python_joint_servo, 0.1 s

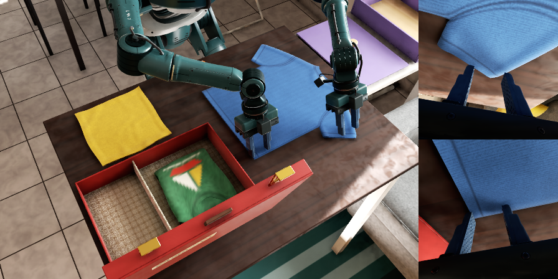R joints 93 24 -102 75 -102 70 -122, 614 -127 21, 33 -3 -94, 6 100 -1, 41. L joints 88 16 -94 52 75 -63 38, 700 130 28, 45 -2 -89, 5 100 0, 41. Torso joints 259. Base. Camera 1060 -591 924, -49 32 -81, 55 83 0
right.servo_j([1.622, 0.418, -1.777, 1.311, -1.775, 1.220, -2.126])
right.gripper.move(0.041)
left.servo_j([1.531, 0.277, -1.647, 0.906, 1.316, -1.096, 0.661])
left.gripper.move(0.041)
torso.move(0.259)
base.move(0.000, 0.000, 0.000)

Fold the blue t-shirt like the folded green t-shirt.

right.servo_j([1.610, 0.415, -1.781, 1.305, -1.783, 1.209, -2.125])
left.servo_j([1.520, 0.275, -1.648, 0.901, 1.309, -1.085, 0.663])
